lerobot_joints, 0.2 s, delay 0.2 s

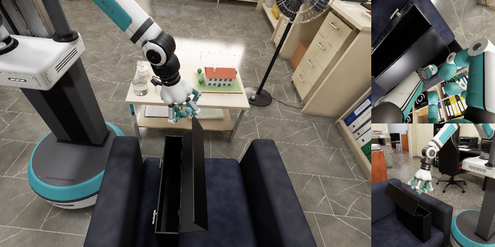R joints -82 41 91 7 30 -14, 140 665 826, -1 32 -95, -1 95 32, 20, tips 0 0 146, 26 -8 108, 16 21 109, -16 22 108, -25 -8 108. Torso joints 602. Camera 609 681 1312, -66 -1 -75, -9 99 7
{"j1.pos": -81.8, "j2.pos": 41.2, "j3.pos": 90.8, "j4.pos": 6.8, "j5.pos": 29.8, "j6.pos": -14.1, "grip.pos": 12, "thumb_x.pos": 0.0, "thumb_y.pos": 0.1, "thumb_z.pos": 146.5, "index_x.pos": 25.6, "index_y.pos": -8.4, "index_z.pos": 108.1, "middle_x.pos": 15.7, "middle_y.pos": 21.4, "middle_z.pos": 108.6, "ring_x.pos": -15.8, "ring_y.pos": 21.6, "ring_z.pos": 108.4, "little_x.pos": -25.3, "little_y.pos": -8.2, "little_z.pos": 108.1, "t1.pos": 602.1}

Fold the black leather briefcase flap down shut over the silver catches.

{"j1.pos": -82.8, "j2.pos": 43.6, "j3.pos": 89.2, "j4.pos": 0.6, "j5.pos": 28.7, "j6.pos": -11.0, "grip.pos": 12, "thumb_x.pos": 0.0, "thumb_y.pos": 0.4, "thumb_z.pos": 146.6, "index_x.pos": 25.8, "index_y.pos": -8.6, "index_z.pos": 108.2, "middle_x.pos": 15.9, "middle_y.pos": 21.2, "middle_z.pos": 109.4, "ring_x.pos": -15.9, "ring_y.pos": 21.9, "ring_z.pos": 108.8, "little_x.pos": -25.7, "little_y.pos": -8.4, "little_z.pos": 108.9, "t1.pos": 602.1}
